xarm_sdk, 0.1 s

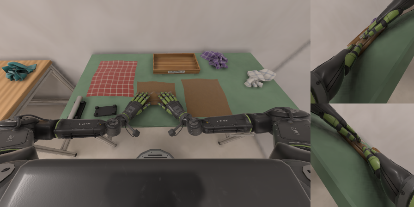R 401 -71 818, 41 24 -88, 76 44 48, 28, tips 56 104 74, 28 141 99, 4 154 102, -18 145 98, -40 123 85. L 399 82 817, 41 -23 -88, -76 44 -47, 29, tips 55 -104 75, 26 -142 97, 4 -155 100, -18 -145 97, -40 -122 85. Base. Head 0 58. Camera 90 0 1388, 53 0 -85, 0 -100 0
right.set_servo_cartesian([401.1, -71.3, 818.3, 151.5, 0.0, 119.9])
right.set_gripper_position(252)
right.move_thumb(55.6, 104.2, 74.1)
right.move_index(28.1, 141.5, 99.3)
right.move_middle(4.1, 153.8, 101.7)
right.move_ring(-17.7, 144.6, 97.6)
right.move_little(-40.1, 122.5, 85.3)
left.set_servo_cartesian([398.6, 82.3, 816.8, -151.9, 0.3, -119.8])
left.set_gripper_position(260)
left.move_thumb(55.2, -104.0, 74.6)
left.move_index(26.3, -141.8, 97.3)
left.move_middle(3.7, -154.8, 100.2)
left.move_ring(-18.0, -145.5, 96.9)
left.move_little(-40.2, -122.4, 84.9)
base.move(0.0, 0.0, 0.0)
head.move(-0.1, 58.0)

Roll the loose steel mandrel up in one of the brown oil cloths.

right.set_servo_cartesian([390.8, -71.2, 816.5, 152.1, 0.1, 119.9])
right.set_gripper_position(233)
right.move_thumb(55.5, 104.2, 74.0)
right.move_index(27.3, 138.7, 102.2)
right.move_middle(4.1, 153.4, 102.0)
right.move_ring(-17.6, 144.5, 97.7)
right.move_little(-39.5, 123.3, 84.8)
left.set_servo_cartesian([388.1, 82.9, 814.7, -152.6, 0.3, -119.7])
left.set_gripper_position(228)
left.move_thumb(55.3, -103.8, 74.9)
left.move_index(25.3, -137.2, 102.2)
left.move_middle(3.9, -152.8, 102.3)
left.move_ring(-18.0, -144.6, 97.8)
left.move_little(-40.3, -122.4, 84.8)
base.move(-0.2, -0.2, 0.0)
head.move(0.0, 58.0)
